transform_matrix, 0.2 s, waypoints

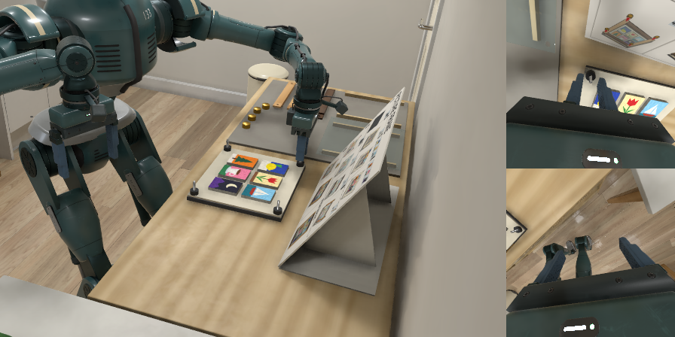R 336 -271 967, 4 1 -100, -2 -100 -1, 100. L 487 248 853, 1 0 -100, 41 -91 0, 27. Base. Camera 1136 -782 1504, -53 68 -51, 76 64 7
right matrix: 0.999 -0.020 0.040 0.336 -0.020 -1.000 0.008 -0.271 0.039 -0.008 -0.999 0.967; gripper: 0.100
left matrix: 0.913 0.408 0.013 0.487 0.408 -0.913 0.005 0.248 0.014 0.001 -1.000 0.853; gripper: 0.027
base: 0.000 0.000 0.000

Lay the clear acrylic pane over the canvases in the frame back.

right matrix: 0.994 -0.054 0.099 0.351 -0.056 -0.998 0.023 -0.221 0.098 -0.029 -0.995 0.955
left matrix: 0.926 0.376 0.033 0.484 0.376 -0.927 0.003 0.246 0.032 0.009 -0.999 0.895
